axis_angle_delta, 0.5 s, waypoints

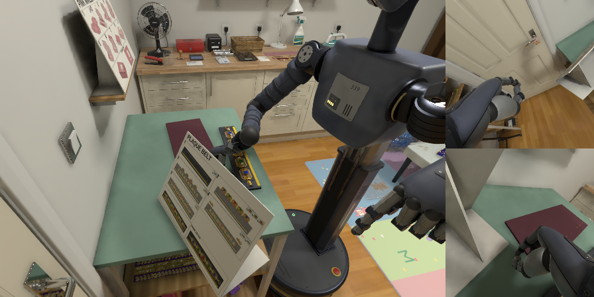R 490 -169 57, 25 16 -96, 54 -84 0, 0, tips 15 35 124, 17 56 126, 6 44 65, -9 41 57, -21 40 52. L 397 385 413, 0 0 -100, -100 0 0, 0, tips 33 -78 94, 28 -110 122, 5 -40 64, -10 -38 59, -22 -37 55. Base. Camera 729 474 718, -31 -72 -62, -93 37 3

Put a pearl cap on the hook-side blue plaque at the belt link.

right position: 0.4 -5.2 0.3; rotation: 0.01 0.00 1.00 35.8; thumb: 0.2 0.8 -0.2; index: 0.1 -0.9 -0.3; middle: 0.0 0.1 -0.2; ring: -0.1 0.2 -0.2; little: 0.0 0.2 -0.2
left position: 0.0 -0.1 0.0; thumb: 0.0 0.0 0.0; index: 0.0 0.1 0.0; middle: 0.0 0.0 0.0; ring: 0.0 0.0 0.0; little: 0.0 0.0 0.1
base: 0.0 0.0 0.0
